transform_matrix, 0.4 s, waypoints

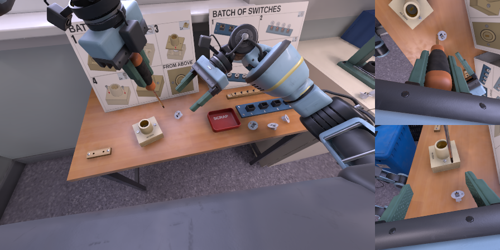R 517 -43 133, -30 76 -58, 93 37 0, 86. L 503 63 230, 13 -19 -97, 86 -46 21, 29. Camera 224 -8 427, 54 -7 -84, -12 -99 0
right matrix: -0.217 0.929 -0.300 0.517 0.535 0.370 0.760 -0.043 0.817 0.005 -0.577 0.133; gripper: 0.086
left matrix: 0.486 0.864 0.132 0.503 0.868 -0.460 -0.187 0.063 -0.101 0.205 -0.973 0.230; gripper: 0.029

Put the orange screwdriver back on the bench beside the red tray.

right matrix: -0.289 0.947 -0.141 0.519 0.559 0.286 0.778 -0.070 0.777 0.146 -0.612 0.178; gripper: 0.077
left matrix: 0.840 0.466 0.279 0.517 0.543 -0.736 -0.404 0.046 0.017 0.491 -0.871 0.216; gripper: 0.000
